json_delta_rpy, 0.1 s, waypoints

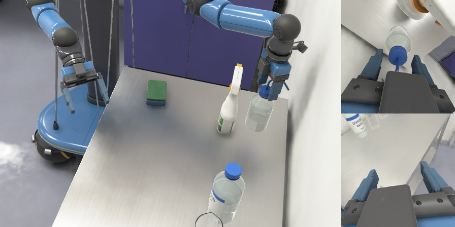R 632 228 125, 71 57 -42, 62 -78 0, 94. L 455 734 164, 0 0 -100, -87 -49 0, 64. Camera 1501 591 1075, -68 -9 -72, -21 97 7

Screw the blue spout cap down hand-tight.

{"right": {"position": {"x": -0.1, "y": 0.1, "z": -0.1}, "rotation": {"roll": -0.1, "pitch": 0.5, "yaw": -0.9}}, "left": {"position": {"x": 0.6, "y": -0.3, "z": 54.2}, "rotation": {"roll": 7.0, "pitch": -4.7, "yaw": -0.3}}}
